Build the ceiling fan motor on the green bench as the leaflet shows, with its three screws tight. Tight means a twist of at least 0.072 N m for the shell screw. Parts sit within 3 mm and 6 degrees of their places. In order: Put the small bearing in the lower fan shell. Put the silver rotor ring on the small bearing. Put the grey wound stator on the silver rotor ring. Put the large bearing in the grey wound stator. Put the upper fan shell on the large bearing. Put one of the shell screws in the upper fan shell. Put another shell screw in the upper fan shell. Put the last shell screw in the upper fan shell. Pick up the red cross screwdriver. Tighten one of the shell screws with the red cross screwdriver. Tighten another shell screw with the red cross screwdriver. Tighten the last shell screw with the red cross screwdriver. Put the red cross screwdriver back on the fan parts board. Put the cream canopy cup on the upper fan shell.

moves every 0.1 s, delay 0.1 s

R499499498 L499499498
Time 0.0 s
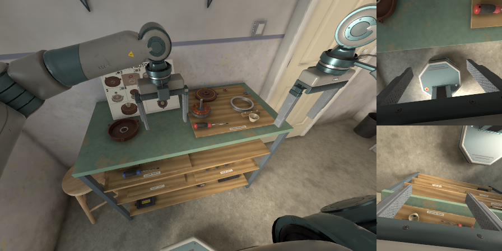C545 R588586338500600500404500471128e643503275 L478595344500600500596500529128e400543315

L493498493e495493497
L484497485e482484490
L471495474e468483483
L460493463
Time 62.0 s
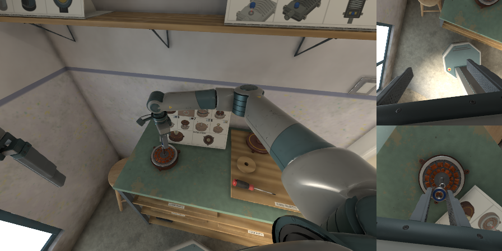C545 R466655366500600500459501591034e550578355 L408585281500600500596500529128e337541243

hold
hold
hold
hold
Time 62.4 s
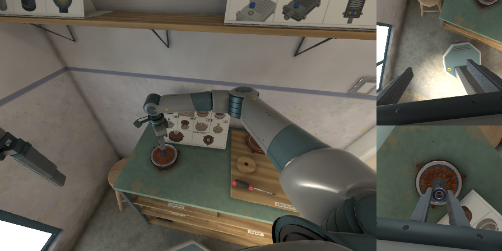C545 R464657366499600500459500591034e548579354 L408585281500600500596500529128e337541243

hold
hold
R503499499
R504499499
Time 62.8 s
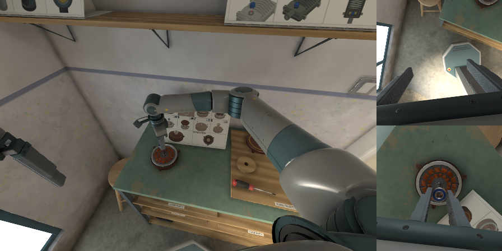C545 R464657366500600500459500591034e548579355 L408585281500600500596500529128e337541243

hold
hold
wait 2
R501501500
R501503500500500499500
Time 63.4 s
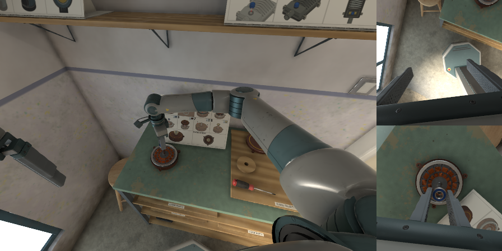C545 R464657366500600500459500591034e548579355 L408585281500600500596500529128e337541243

R501505500
R501506500
R502506500
R502507500
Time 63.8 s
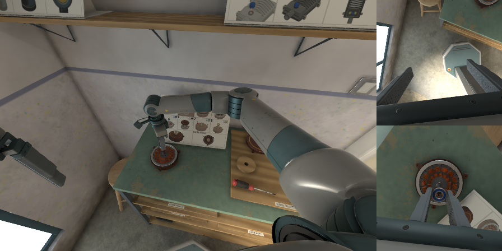C545 R464659367501600500459500591034e547580354 L408585281500600500596500529128e337541243

R502506499
R501507499
R501505499
hold
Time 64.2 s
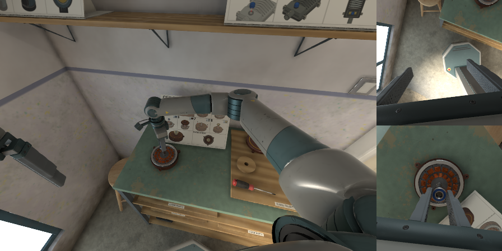C545 R464661367501600500459500591034e547581354 L408585281500600500596500529128e337541243

hold
hold
R502501499
R502511499
R501522499
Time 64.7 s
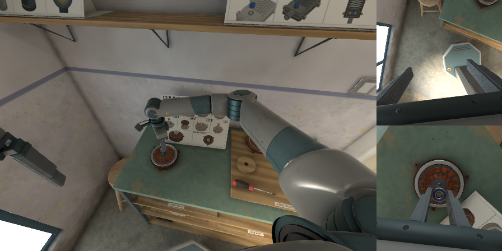C545 R464662367501600500459500591034e547582354 L408585281500600500596500529128e337541243

R501532499
R501534499
R501527499
R501519499
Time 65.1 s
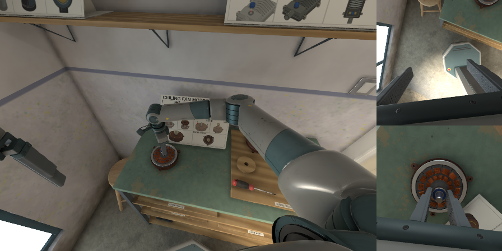C545 R464671367501600500459501591034e546586352 L408585281500600500596500529128e337541243

hold
hold
hold
hold
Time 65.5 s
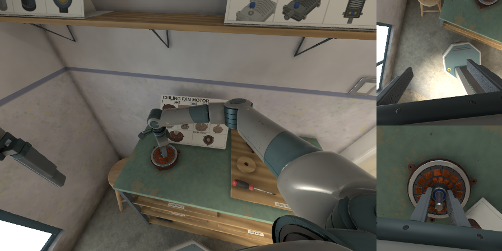C545 R464676367501600500459500591034e546589352 L408585281500600500596500529128e337541243

R502498499500500500540
R502496499500500500540
R502485499500500500539
R504474500
R516465500
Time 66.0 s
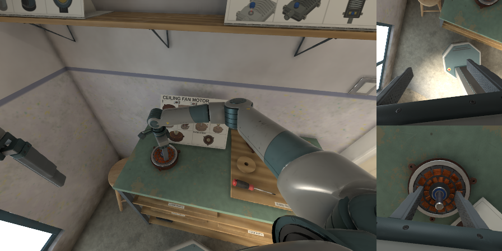C545 R464675366501600500459500591074e546589352 L408585281500600500596500529128e337541243

R533463500
R552471499
R564482499
R572492499e566489497
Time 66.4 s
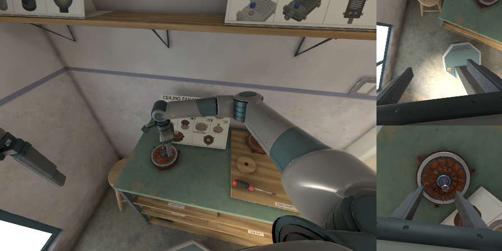C545 R473664367500600500459500591074e556582354 L408585281500600500596500529128e337541243

R574498499
R574501499
R574502498
R574502498
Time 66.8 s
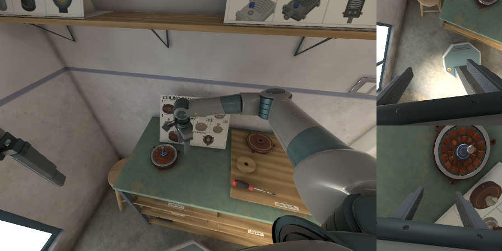C545 R495662367500600500459500591074e578579352 L408585281500600500596500529128e336541243

R575502498
R574502499
R574503500
R574502501500500500500
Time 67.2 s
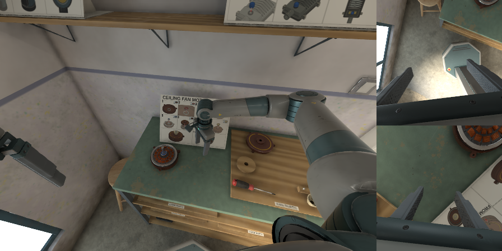C545 R519663366500600500459500591074e600577345 L408585281500600500596500529128e336541243

R574502502e555488467
R574502502e551487466
R573502504
R573502507
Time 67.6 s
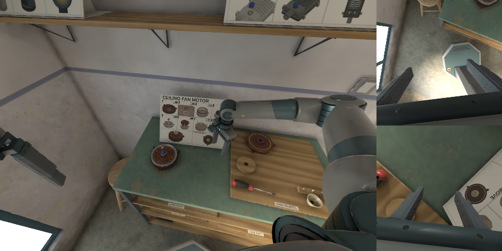C545 R543664367500600500458500591074e619574333 L408585281500600500596500529128e336541243

R573502509
R572502512
R571502515
R570502520500500500500
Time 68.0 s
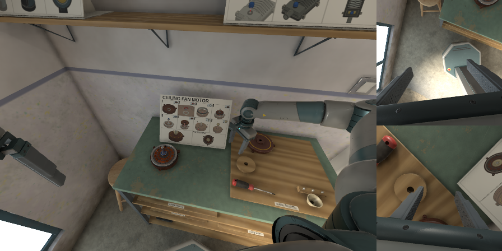C545 R567665370500600500458500591074e632571322 L408584281500600500596500529128e336541243

R568502524
R566503530e508494491
R563504534
R560507536
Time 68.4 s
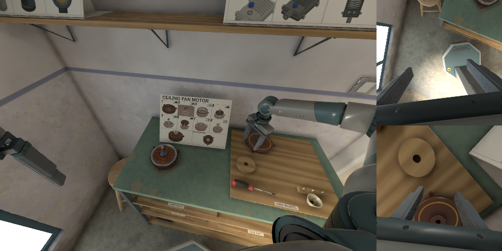C545 R589666377499600499458500591074e638569314 L408584281500600500596500529128e336541243

R555511534
R542516526
R529517517
R514513508
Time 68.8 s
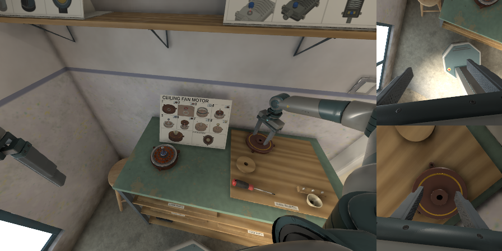C545 R608670388499600499459500591074e637569315 L408585281500600500596500529128e336541243

hold
R501501500
hold
R500499499
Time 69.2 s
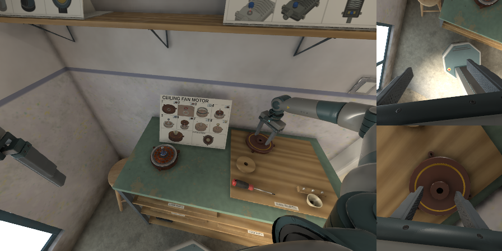C545 R612673391499600500458500591074e636571316 L408585281500600500596500529128e336541243

hold
R499502499
R499507499
R498512498
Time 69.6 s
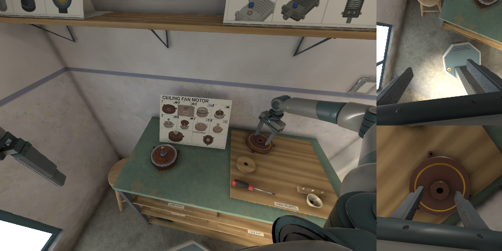C545 R612674391500600500458500591074e636571317 L408585281500600500596500529128e336541243

R498513499
R498510499
R499506499
hold
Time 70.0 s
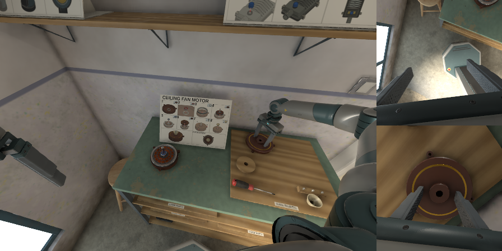C545 R611678391500600500458500591074e635573318 L408585281500600500596500529128e336541243

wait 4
R499498499
R498498499
hold
hold
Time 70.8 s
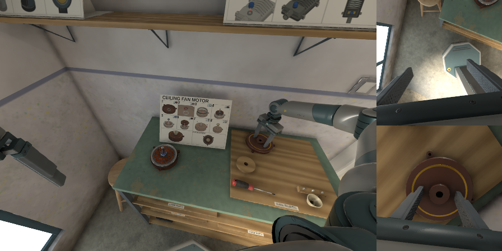C545 R611678391500600500458500591074e635573318 L408585281500600500596500529128e336541243

hold
hold
R499498499500500500460
R500498498500500500460
R500498498500500500460
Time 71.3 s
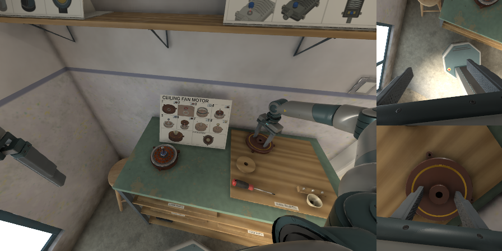C545 R611678391500600500458500591060e635573318 L408585281500600500596500529128e336541243

R500498499500500500490
R498493497500499500490
R495484493500498500490
R488475483500496500500
R477470469500495500500
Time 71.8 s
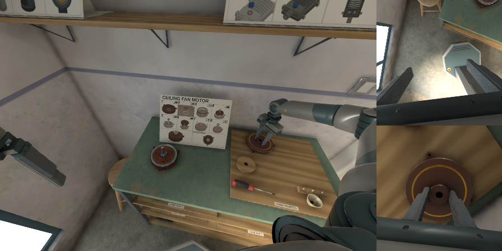C545 R611677390500600500458500591047e635573317 L408585281500600500596500529128e336541243

R468471456501494500500
R461475447500494500500
R457481445500494500500
R452484447499493501500
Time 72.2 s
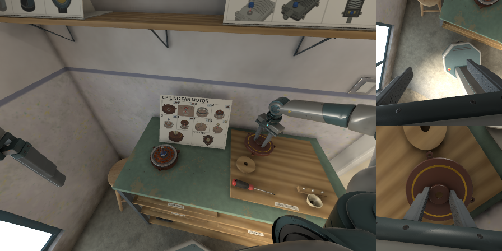C545 R602669379500600501452500588047e641568310 L408585281500600500596500529128e336541243

R447486453499492501500e500497500
R441486461499491501500e493498511
R436486469499491500500
R433486476499492500500
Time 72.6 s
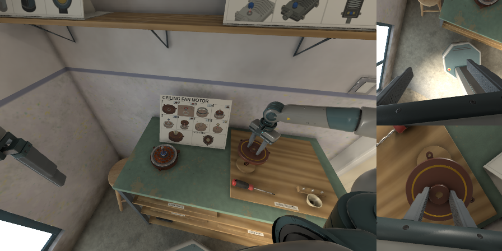C545 R585665363500600501445500584047e643567308 L408585281500600500596500529128e336541243

R431486483500493500500
R430486489500493501500
R430486493500493501500
R430486497500494500500
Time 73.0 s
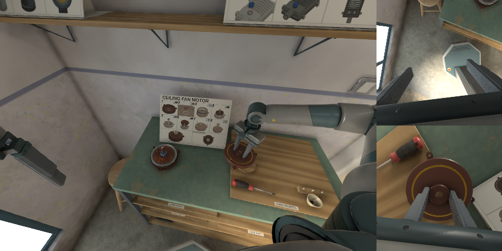C545 R563661357500600500438500579047e635569318 L408585281500600500596500529128e336541243

R429486500500494500500e448507546
R429487503500495500500e444506545
R429487505500494501500e442503542
R429487505500494501500e440503539
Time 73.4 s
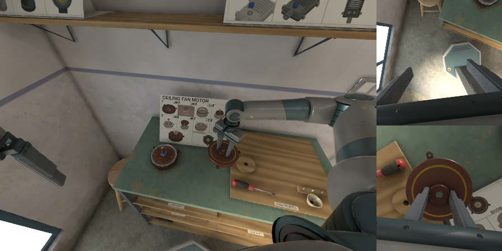C545 R541657357501600500433501574047e620572333 L408585281500600500596500529128e336541243

R430486506501493501500e437501536
R430487506501494501500
R430487506501494501500
R430487506500494501500
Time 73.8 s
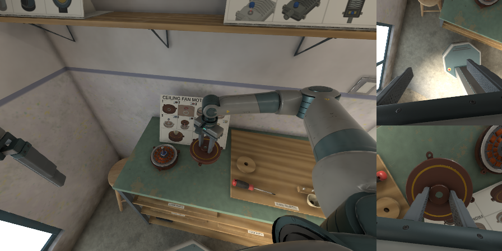C545 R518653360500600500428500569047e600572345 L408585281500600500596500529128e336541243

R430487507500493500500
R430487507501494500500
R430487506501494500500
R430488506501495501500
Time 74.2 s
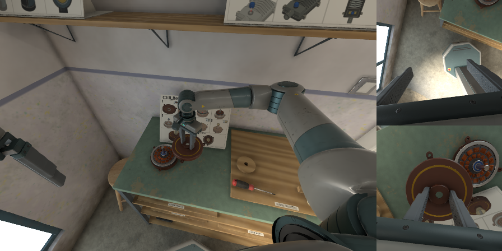C545 R495650363500600499423501564047e578573353 L408585281500600500596500529128e336541243

R432491506501494501500
R435495506501493501500
R448505505501493501500
R468517503500494501500
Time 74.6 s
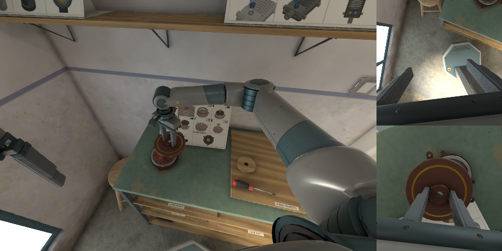C545 R472647365500600500419500559047e556572356 L408585280500600500596500529128e337541243

R487526501500496501500
R498528500
R502522500
hold
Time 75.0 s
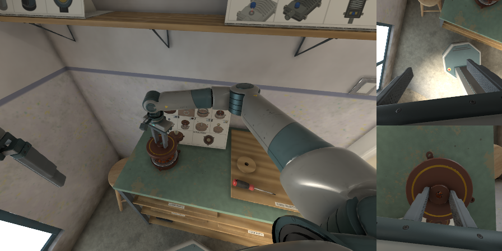C545 R464655366500600500416500554047e548576355 L408585280500600500596500529128e337541243

R501504499
hold
hold
hold
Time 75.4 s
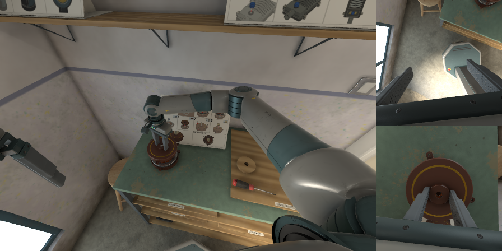C545 R463658366499600500416500554047e548579354 L408585280500600500596500529128e337541243

hold
hold
R503497499
R503498499
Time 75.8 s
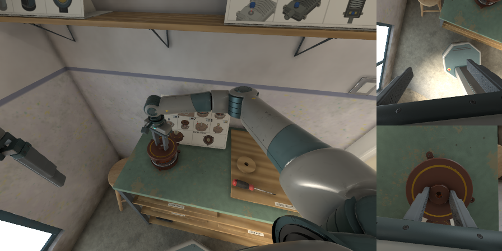C545 R464658366499600500416500554047e548579354 L408585280500600500596500529128e337541243

hold
hold
R502498499
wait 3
R501500500500500499500
R502503500
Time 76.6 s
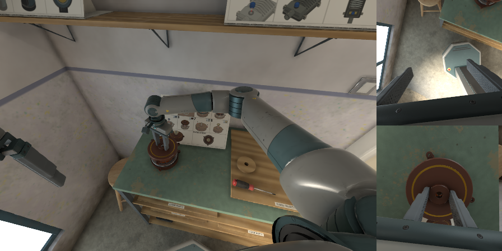C545 R464658366500600500416500554047e548579354 L408585280500600500596500529128e337541243

R501505500
R502506499
R501505499
R502505499
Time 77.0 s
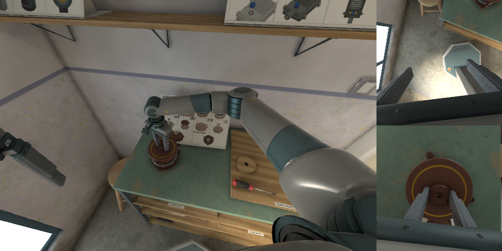C545 R464660366501600500416501554047e547579354 L408585280500600500596500529128e337541243

R501505499
R501505499
R501505499
R501505499
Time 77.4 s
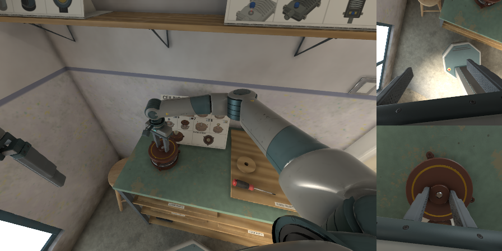C545 R464663366501600500416501554047e547581354 L408585280500600500596500529128e337541243

R501505499
R501505499
R502505499
R502506499
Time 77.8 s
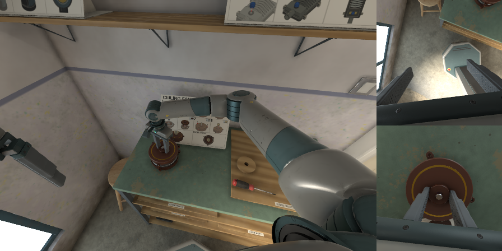C545 R464665366501600500416501554047e547582354 L408585280500600500596500529128e337541243

R502506499
R501506499
R501505499
R501505499
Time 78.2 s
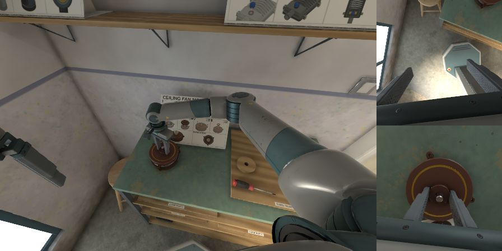C545 R464668366501600500416501554047e547584353 L408585280500600500596500529128e337541243

R501505499
R501505499
R501505499
R501505499
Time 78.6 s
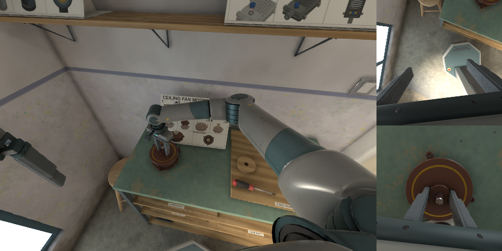C545 R464670366501600500416501554047e546585353 L408585280500600500596500529128e337541243

R501505499
R501505499
R501505499
R502504499
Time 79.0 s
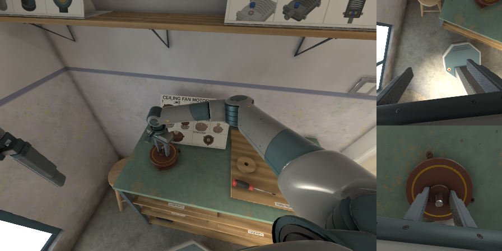C545 R464673366500600500416501554047e546586352 L408585280500600500596500529128e337541243

R502502499
hold
hold
hold
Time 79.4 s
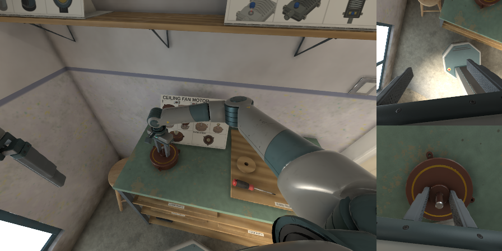C545 R464674366500600500416500554047e546587352 L408585281500600500596500529128e337541243

R501499500500500500510
R501497500500500500509
R501487499
R502473499
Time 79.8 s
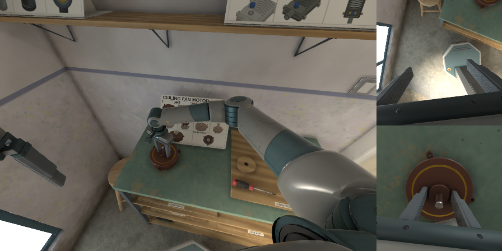C545 R464674366500600500416501554056e546587352 L408585281500600500596500529128e337541243

R507456498
R515446496
R530446491500499500500
R546456487
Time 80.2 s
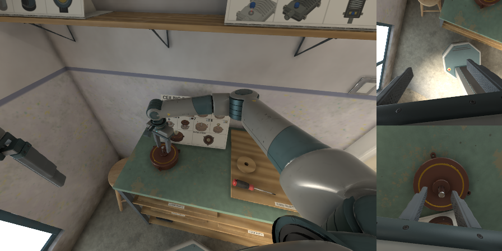C545 R467660366500600500416500554056e549581354 L408585281500600500596500529128e337541243

R560471483500498500500e559481501
R568484482e565486497
R571496480
R572502480
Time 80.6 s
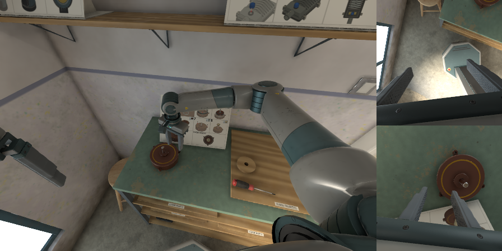C545 R485651361500600501415499552056e566574355 L408585281500600500596500529128e337541243

R571506480499499499500
R572507480
R571508480
R571508480499499500500
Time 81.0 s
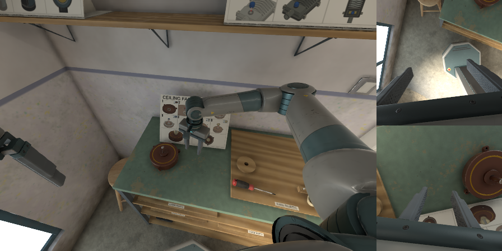C545 R508652355500600501414499551056e589573350 L408584281500600500596500529128e336541243

R571508480
R571507480499498500500
R571507480e561491460
R571507480
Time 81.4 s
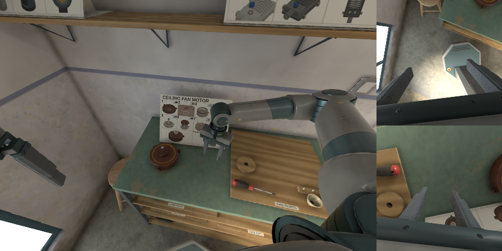C545 R530655348499600500414499550056e611573339 L408584281500600500596500529128e336541243

R570507480500499499500
R570507480
R570507480
R570506480500499500500
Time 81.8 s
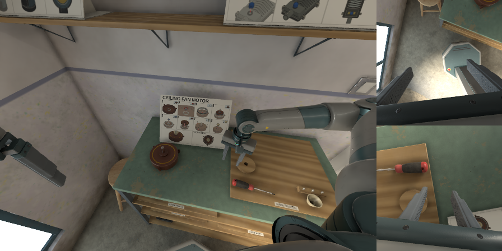C545 R556658341500600500413500549056e635569319 L408585281500600500596500529128e336541243

R570506480
R570506480
R570507480500499499500
R570507480
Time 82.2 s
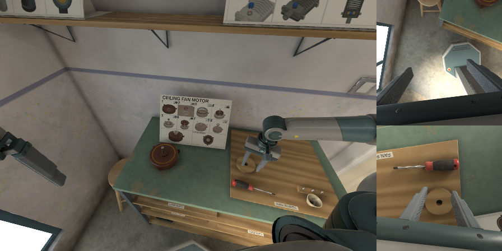C545 R576661336499600500412499548056e646565303 L408585281500600500596500529128e336541243

R570507480500499499500
R570506480500499499500
R570506480e518482444
R570506480500499500500e513483446
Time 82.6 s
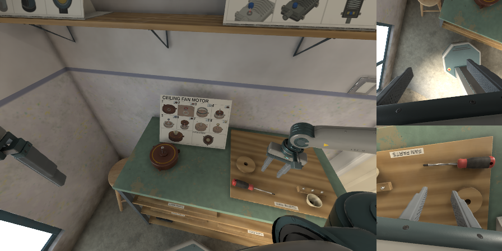C545 R599663330500600500412500547056e656558282 L408585281500600500596500529128e336541243

R569508480500499500500e510485450
R569509481
R566513481500499499500
R561516483500499499500
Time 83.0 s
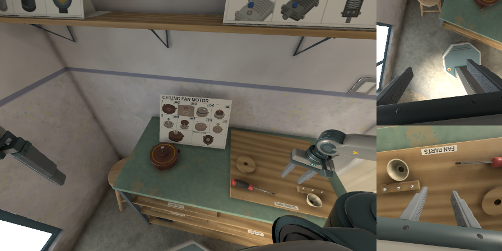C545 R621666324499600500411499546056e659552265 L408584281500600500596500529128e336541244

R548519486
R532518490500499500500
R517513494
hold
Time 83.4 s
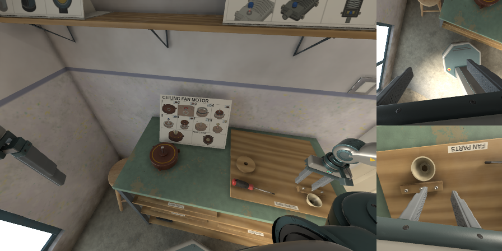C545 R637672320499600500411500545056e660549259 L408584281500600500596500529128e336541244

hold
hold
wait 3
R498499499
R497499499
